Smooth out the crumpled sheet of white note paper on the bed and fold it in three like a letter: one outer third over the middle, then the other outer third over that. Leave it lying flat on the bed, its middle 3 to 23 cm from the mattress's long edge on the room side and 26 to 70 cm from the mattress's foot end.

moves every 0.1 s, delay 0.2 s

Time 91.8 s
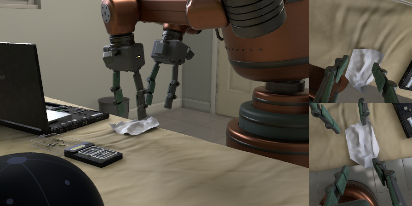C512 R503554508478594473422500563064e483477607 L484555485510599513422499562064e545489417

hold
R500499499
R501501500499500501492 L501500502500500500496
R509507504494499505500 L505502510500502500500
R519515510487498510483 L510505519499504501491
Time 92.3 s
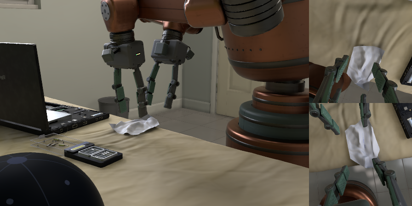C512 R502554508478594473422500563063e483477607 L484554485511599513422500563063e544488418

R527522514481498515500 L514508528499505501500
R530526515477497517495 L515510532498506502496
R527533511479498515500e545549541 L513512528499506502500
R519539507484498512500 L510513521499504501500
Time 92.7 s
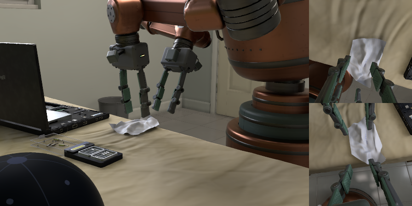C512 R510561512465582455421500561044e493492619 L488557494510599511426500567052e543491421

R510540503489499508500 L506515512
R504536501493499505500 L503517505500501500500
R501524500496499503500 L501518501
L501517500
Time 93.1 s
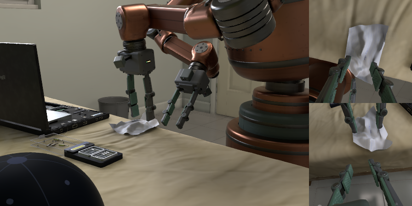C512 R515574514457569442420500560044e506504627 L491562499510599510429500570052e543495425

L510513496500496500500
L521506493500492500500
R500500501 L529502490500489500500
Re497498499 L529501491500490500500
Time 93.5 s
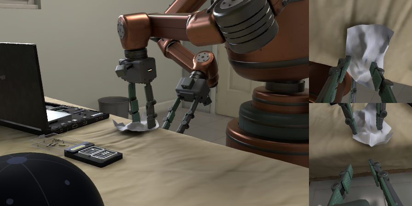C512 R515577513456568441420500560044e507505628 L493567498509599510426500567052e546497424

L521501494500493500500
hold
hold
hold
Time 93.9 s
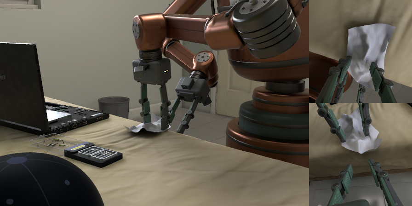C512 R515577514456568441420500559044e507505627 L501567496507599511420499560052e553498419

R496492496
R492485492
R488478488
R488477488e486489491
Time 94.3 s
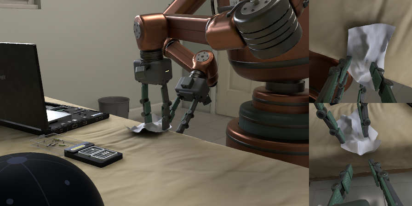C512 R513575512456568441420500560044e506504627 L501567496507599511420499560052e553498419

R489477487e486489490
R489479486e487490488
R489485485e490493488
R490489485e492495488
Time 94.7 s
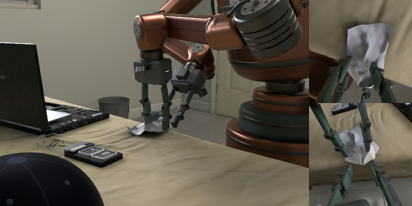C512 R509567508456568441420500560044e501500624 L501567496508599511420499560052e553498419

R496496493e497498495 L501501500
R501499502e501500502 L501499500
R506502508e504502507 L500488498501500498500
R507502510499500500490e504502508 L496478493503500497500
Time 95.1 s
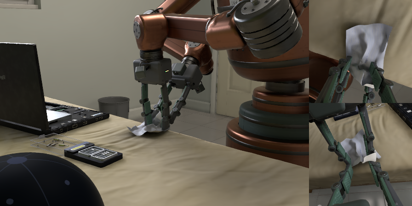C512 R507565505456568441420500560044e499499621 L501567496508599511420499560052e553498419

R505501508e503501506 L484477479504500497500
R503500505500500500490e502500504 L475487466504500497500
R502499501500500500490 L473499464
R501498501500500500490 L479508471502500499500
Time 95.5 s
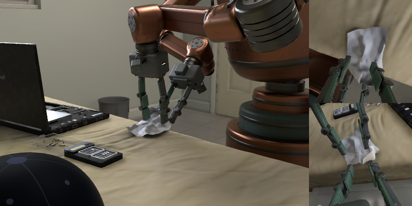C512 R509565508456568441420500560033e500500624 L497560490511598515420500560052e552493415

L489516485
L494519493
L499515499
hold
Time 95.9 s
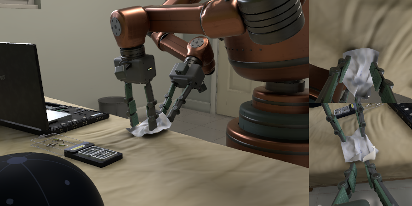C512 R509565508456568441420500560023e501500624 L491565482512598517420500560052e552492414

R501500500
hold
hold
R500500500
R499499499
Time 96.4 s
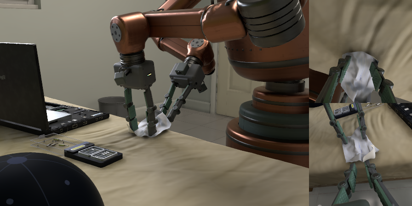C512 R509565508456568441420500560023e501500624 L491566482512598517420499560052e553493415

R495497493502500499500
R490495486503500498500
R487495481506500495500
R486498481510500493500e478482469
R487502484513500491500e475477464
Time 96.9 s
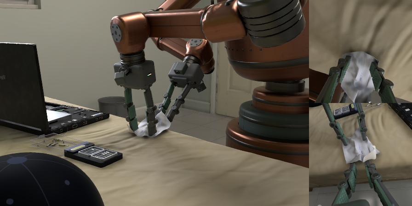C512 R507564505457570442420500560023e498498620 L491566482512598517420499560052e553493415

R490504486515500489500
R493506489517500488500
R496506490518500487500
R498505492519500486500
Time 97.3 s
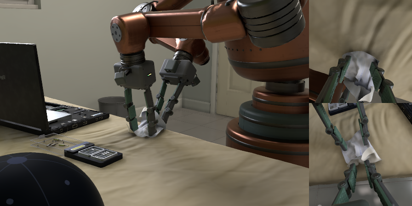C512 R503564499466582454420500560023e489490607 L491566482512598517420499560052e553493415

R499503494519500486500
R499503496519500486500
R500503497518500486503
R501504499514500489500e495482471
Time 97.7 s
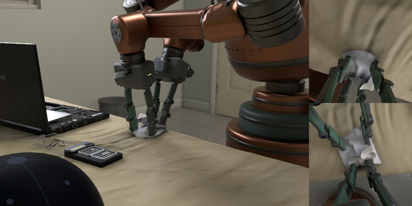C512 R502566497481595475420500560023e484480593 L491566482512598517420499560052e553493415

R502504500508500493513 L500501500
hold
R502504502
R501504503501500500500
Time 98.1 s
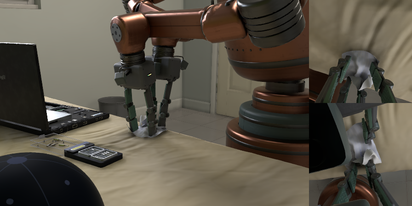C512 R502566496492599489420500560024e482475586 L491566482512598517420499560052e553493415

R501503503
hold
R501503502501500500510
hold
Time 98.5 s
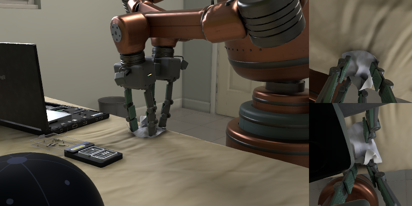C512 R502566496492599489420500560034e482475585 L491567482512598517420499560052e553493415

hold
hold
R501502502500500500497
hold
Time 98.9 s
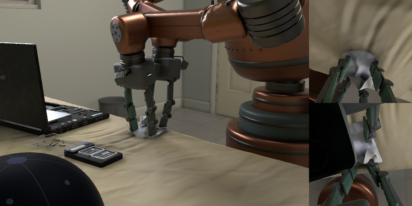C512 R502566496492599490420500560043e483475585 L491567482512598517420499560052e553493415

R501503502500500500490
R500503502500500499505
R500503502500500499505
hold
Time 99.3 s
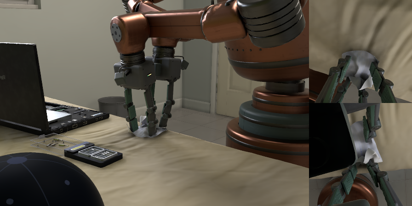C512 R502566496492599490420500560036e483475585 L491567482512598517420499560052e553493415

R500502502500500500497
hold
hold
hold
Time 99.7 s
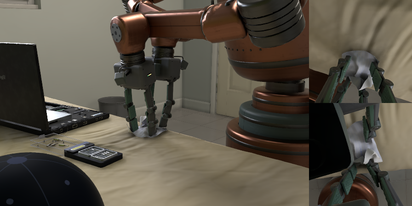C512 R502566496493599489420501559041e482475586 L491567482512598517420499560052e553493415

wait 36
R500503501501500500512
R500503502
hold
hold
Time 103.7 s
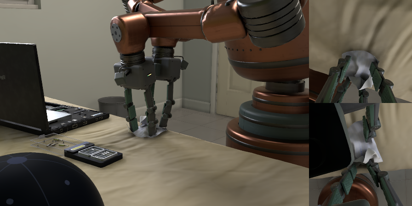C512 R502567496493599490420500559048e483475585 L491567482512598517420499560052e553493415

R501502502500501500508
hold
hold
hold
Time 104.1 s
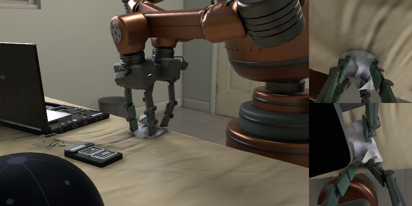C512 R502567497493599490420500560060e483476586 L491567482512598517420499560052e553493415

hold
hold
hold
hold
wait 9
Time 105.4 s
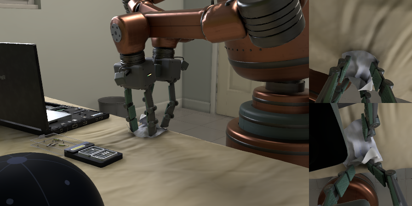C512 R502567497493599490420500560060e483476586 L491567482512598517420499560052e553493415

hold
hold
hold
hold
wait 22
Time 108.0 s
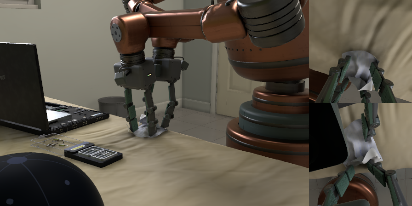C512 R502567497493599490420500560060e483476586 L491567482512598517420499560052e553493415

hold
hold
hold
hold
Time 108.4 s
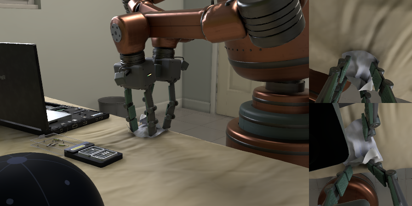C512 R502567497493599490420500560061e483476586 L491567482512598517420499560052e553493415

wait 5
R500500501
R501493501
R502484503499500501494 L500499500
R506475509493500505500 L500493500
R511472516487500510494 L501486501500500500504
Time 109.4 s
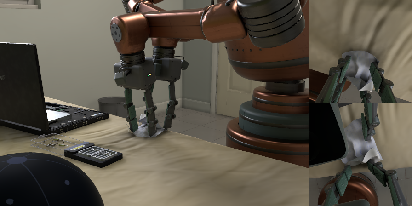C512 R503565497493599490420500560061e482475586 L491566482512598517420499560052e553493415

R515473520484499512500 L502478503499500500500
R515477518485500511500 L503475504498500501507
R510485511490500507500 L503475504
L503478504498500501500
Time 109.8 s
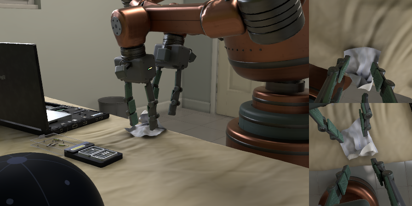C512 R507555503480594474420500560058e482476600 L492560483511598516420500560060e552491414

R502498501 L502486504
R500500500500500500503 L502494502499500500500
L501499501
hold
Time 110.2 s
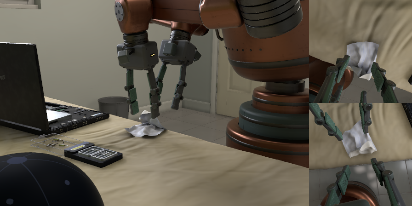C512 R508554505477593470420500560058e483478603 L493554484510598514420500560059e551489413

hold
hold
hold
R497504501494499504486e503506511 L498504494503494499496
R493509501489498508474 L496508487505489497492
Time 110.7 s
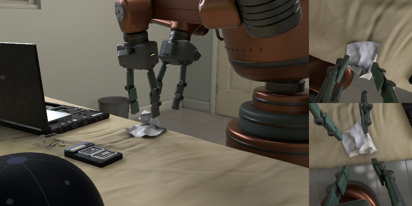C512 R508554505478593470420500560061e483478603 L493554484510598514420500560059e551489413

R491513503485497510500 L495513482507485496500
R490513502484497511461 L494514484506486496500
R490513502484497511500 L497517489504490498500
R492512502486497510500 L498518494502495499500
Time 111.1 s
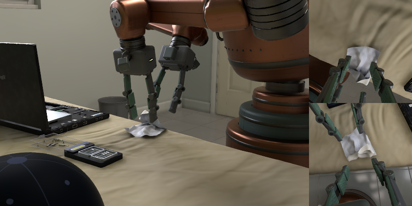C512 R505557505469584456418500558061e487484612 L491558479512597522412500547051e555490411

R495508501490498507500 L500520498
R497504500 L500518500
R495502493 L500513500
R491502487501500499500
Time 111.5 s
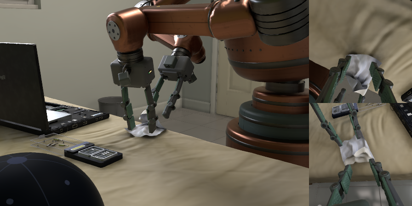C512 R503561505463574444417500555040e493491620 L491565477512596525410500543051e557493412

R489503482507500496500e485485472
R488504482512500492500e478474461
R489506483517500489500
R491509486520500487500
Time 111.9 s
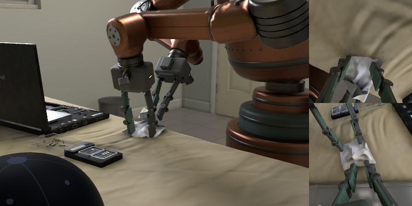C512 R499562500466579449417500555022e489487613 L490566477512596525410500543051e557493412

R492509489521500486500
R494508491522500486500
R496507494522500486500
R497508495521500486503
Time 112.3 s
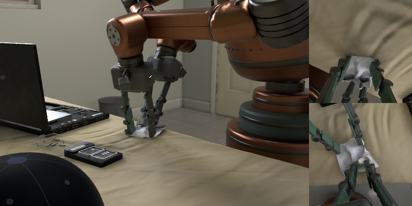C512 R496565496480593470417500555022e481474595 L490566477512596525410500543051e557493412

R498507497515500490500
R500507499508500494510
hold
hold
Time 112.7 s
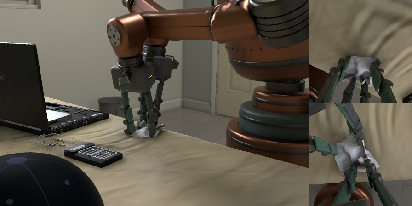C512 R495566494493599489417500555027e480467582 L490566477512596525410500543051e557493412

hold
R500505502500500500509
hold
R501504502
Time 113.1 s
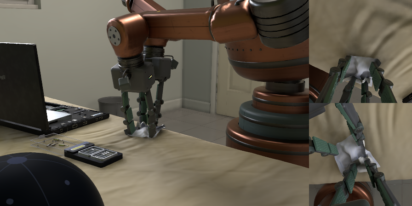C512 R495566494493599490417500555035e480467582 L490566477512596525410500543051e557493412

hold
R501503502500500500509
hold
hold
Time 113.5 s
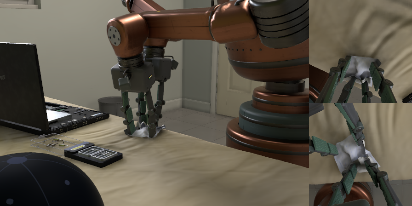C512 R495566494493599489417500555043e480468582 L490566477512596525410500543051e557493412

R500502501500500500497
hold
hold
hold
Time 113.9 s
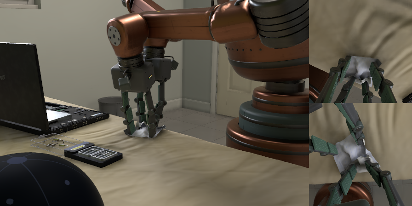C512 R495566494493599489417500555046e480468582 L490566477512596525410500543051e557493412

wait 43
R501503501500500500510
hold
R501503502
hold
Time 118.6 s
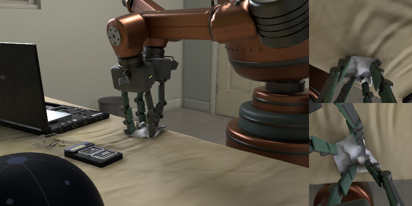C512 R496567494493599490417500555055e480468582 L490566477512596525410500543051e557493412

R500501502500500500497
hold
R500501501500500500496
hold
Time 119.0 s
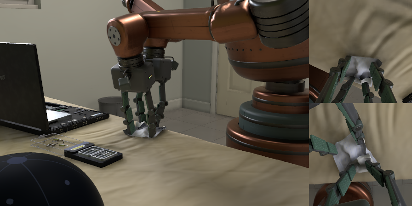C512 R496567495493599490417500555053e480468582 L490566477512596525410500543051e557493412

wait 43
R501502501
R501501501
R501494502e498493501
R502485504498500501500 L500499500
R507476512493500505500 L500492501
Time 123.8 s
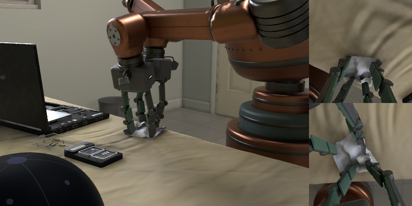C512 R496567495493599490417500555052e480467582 L490566477512596525410500543051e557493412

R512473520487500509500 L501484502500501500505
R516474525484500511503 L502477505497506502500
R515478523484500510500 L503475509495511503508e490493501
R511485514489500506500 L504477512493514504500
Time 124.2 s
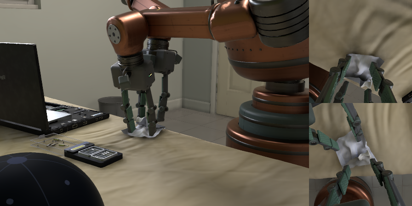C512 R498559499486597480417500555057e479466594 L491563478512596525410500544054e556491411

L504480512493514504500
R501498501 L503487508495510503500
hold
hold
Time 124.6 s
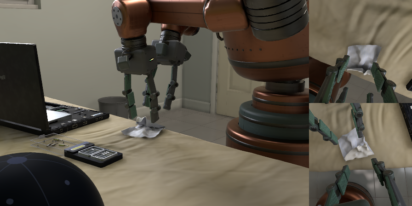C512 R502554504479593468417500555060e479468603 L492555482510598515418499558060e552489412

hold
R509506507495501504495 L504501510500495500496
R519514514489502508486 L507503519499489501492
R529523523482503512500e530559542 L510505526498486501500
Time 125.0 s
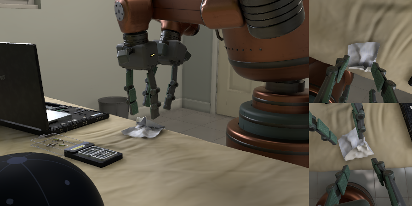C512 R502554504479592468417500555060e480470604 L492555482510599514420500559060e552489413

R533526525478504515491e542567548 L510506524497485501500
R529532521480504514500e545562543 L506511513498489501500
R521538513484502511500e543551532 L501516501
R511540506489501508500e533536519 L497519493
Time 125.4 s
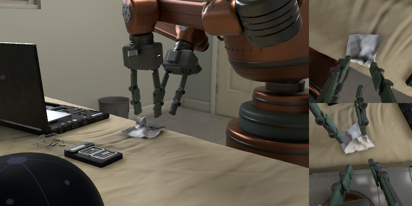C512 R511562511465580452419500559044e492491619 L495557490506599513411500545052e552495416

R505538502492500506500e524526510 L496520492
R502525500e514515504 L497518494
L499516496500499500500
R500503500 L500513497500487499500
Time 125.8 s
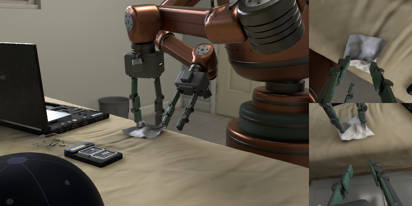C512 R515575513456569442420500560044e502502623 L494563489505599512409499543052e554496417

L502509498499471499500
L503506499498458499500
L503505499497453499500
L503503501496452499500
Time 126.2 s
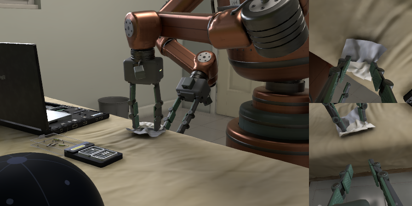C512 R515577514456568441420500560044e503502624 L494566488502599513403499523052e558500418

L503502502495452498500
L504502504494452498500
L504502505494452497500
L505502505494452496500
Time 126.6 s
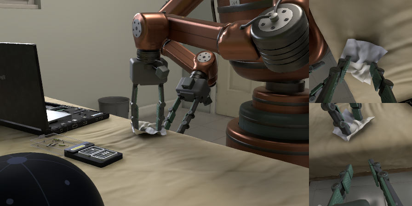C512 R515577513456568441420500560044e503502623 L495566488497600509406500466052e562508423

L505502505495452495500e498516524
L505502506496452494500e488501511
R500500500 L505501506496452493500e479487498
L505501505497452493500e478483493
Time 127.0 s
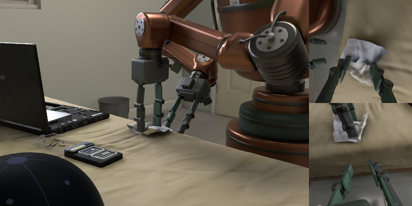C512 R515577513456568441420500560044e502502623 L496567490499600501441500419052e562514431

L505501505499452493500e482485493
L506501506500452494500e488488493
L506501506501452494500e497496497
L507501505501452495500e502497496
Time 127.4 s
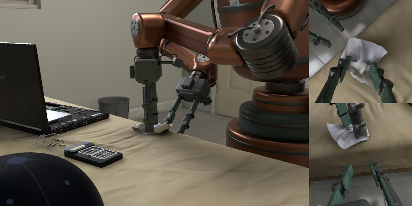C512 R515577513456568441420500560044e502502623 L498566492507600500496500400052e555508429

L507501506502452496500e509504499
L507501506502452497500
L508501506502453497500
R500500500 L507501505501465498500
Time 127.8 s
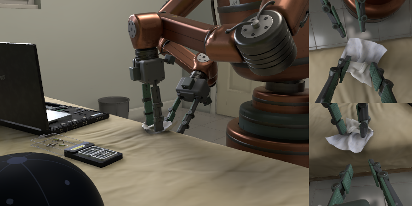C512 R515577513456568441420500560044e503502623 L500566494510599506552500414052e557509428

L504501502500481499500
hold
hold
hold
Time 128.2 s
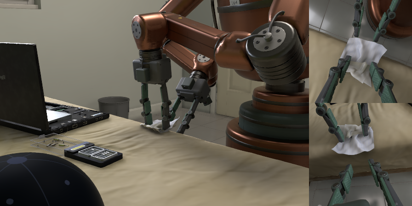C512 R515577513456568441420500560044e503502623 L501566496509599511580500440052e562514430

R497492495
R493484491
R491476487
R491475487e487489491
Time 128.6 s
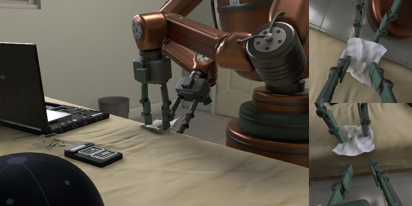C512 R514575512456568441420500560044e502501623 L501566496509599511580500440052e562514430

R491477487e487489490
R489480486e488489489
R489485484e490491488
R489489485
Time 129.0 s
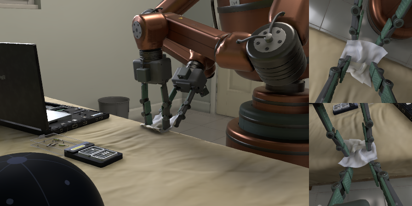C512 R510567508456568441420500560044e497497620 L501566496509599511580500440052e562514430

R496496493
R502499502 L501500501
R507501509499500500500 L501491500501500499500e495492491
R508502511499500500490 L500480499503500499500e488481483
